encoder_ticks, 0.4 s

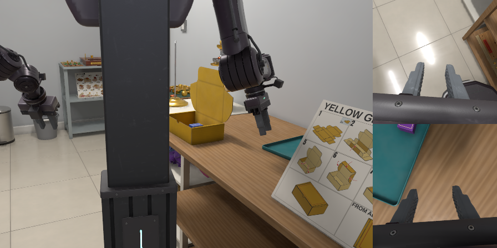R joints -28 3 37 109 -41 -91 139, 209 -458 112, -22 -25 -94, -75 66 0, 53. L joints 1 74 -60 116 -1 -32 69, 363 269 114, 51 -14 -85, -26 -97 0, 32. Torso joints 925. Base. Camera -820 46 456, 94 -21 -28, -21 -98 2
1734,2086,2464,3291,1584,1009,3630,53,2062,2889,1370,3364,2040,1686,2835,32,925,0,0,2048

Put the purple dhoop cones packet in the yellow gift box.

1796,2109,2627,3166,1626,1027,3555,53,2062,2889,1370,3364,2040,1686,2835,32,925,0,0,2048
